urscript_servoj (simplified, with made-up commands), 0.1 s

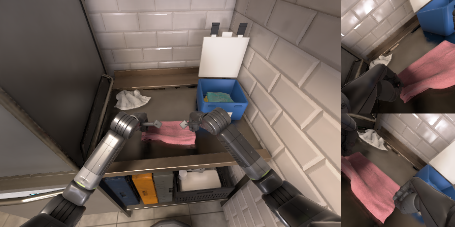R joints 24 24 -29 109 16 -79 31, 493 -154 923, 6 6 -100, 99 8 7, 0, tips 13 44 123, 22 52 126, 3 50 125, -13 51 122, -28 53 110. L joints 28 13 -35 102 7 -78 33, 515 69 923, 10 -7 -99, -99 10 -11, 0, tips 14 -44 122, 23 -51 126, 3 -50 125, -13 -51 121, -28 -53 109. Torso joints 383. Base. Head -6 46. Camera 72 -9 1476, 69 -7 -72, -10 -100 0
right: servoj([0.4131, 0.4231, -0.5003, 1.9036, 0.2856, -1.3801, 0.5415])
right: rq_move(255)
right: set_thumb([0.013, 0.044, 0.123])
right: set_index([0.022, 0.052, 0.126])
right: set_middle([0.003, 0.050, 0.125])
right: set_ring([-0.013, 0.051, 0.122])
right: set_little([-0.028, 0.053, 0.110])
left: servoj([0.4911, 0.2235, -0.6106, 1.7719, 0.1232, -1.3648, 0.5816])
left: rq_move(255)
left: set_thumb([0.014, -0.044, 0.122])
left: set_index([0.023, -0.051, 0.126])
left: set_middle([0.003, -0.050, 0.125])
left: set_ring([-0.013, -0.051, 0.121])
left: set_little([-0.028, -0.053, 0.109])
set_torso([0.383])
set_base([0.000, 0.000, 0.0000])
set_head([-0.0985, 0.7984])

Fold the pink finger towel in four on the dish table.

right: servoj([0.4055, 0.4218, -0.5017, 1.9116, 0.2745, -1.3798, 0.5487])
right: set_thumb([0.014, 0.040, 0.123])
right: set_index([0.023, 0.055, 0.126])
right: set_middle([0.003, 0.055, 0.126])
right: set_ring([-0.013, 0.056, 0.122])
right: set_little([-0.028, 0.058, 0.110])
left: servoj([0.4919, 0.2223, -0.6093, 1.7694, 0.1232, -1.3694, 0.5832])
left: set_thumb([0.014, -0.036, 0.123])
left: set_index([0.024, -0.057, 0.127])
left: set_middle([0.003, -0.058, 0.126])
left: set_ring([-0.013, -0.059, 0.122])
left: set_little([-0.028, -0.058, 0.110])
set_base([0.000, 0.000, -0.0001])
set_head([-0.0970, 0.7986])
